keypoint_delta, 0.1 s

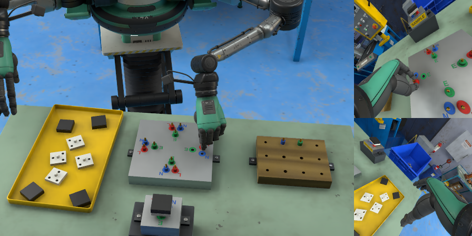R -389 725 869, 0 100 0, 15 0 -99, 96, tips 15 -12 123, 21 106 124, 4 106 125, -13 107 122, -28 104 102. L 73 947 922, 0 100 -2, -15 2 99, 1, tips 15 -35 124, 16 -58 126, 7 -45 63, -10 -43 56, -22 -42 51. Base. Camera 997, 0 68 74, 100 0 0

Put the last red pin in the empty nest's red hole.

R500500500 L500497500499501504501501495t500501500i500499500m500500500r500501500l500502500 B500500500
